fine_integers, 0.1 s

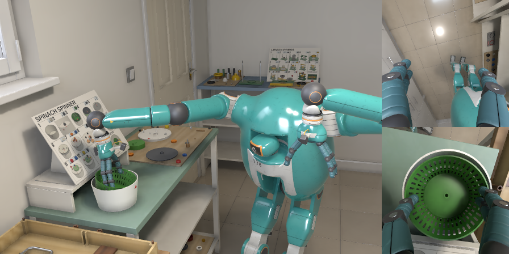R 590 -428 110, -8 18 -98, 87 49 2, 115, tips 0 -63 147, 12 71 146, -12 68 147. L 390 260 234, 0 0 -100, 0 -100 0, 126, tips 0 75 145, 12 -74 147, -12 -74 147. Base. Camera 1492 643 775, -75 -57 -33, -59 80 -5
58993,-42821,10953,-15038,-25701,-1674,11521,0,-6294,14689,1152,7077,14601,-1151,6798,14730,39048,25987,23434,31407,7,10,12610,0,7513,14545,1152,-7402,14656,-1151,-7403,14656,0,0,0

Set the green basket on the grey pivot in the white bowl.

58991,-42968,10869,-16621,-24106,-2450,12610,0,-9294,13389,1152,8888,13796,-1152,9598,13330,39036,25972,23413,31412,8,-1,12610,0,7513,14545,1151,-7402,14656,-1152,-7403,14656,15,1,-1
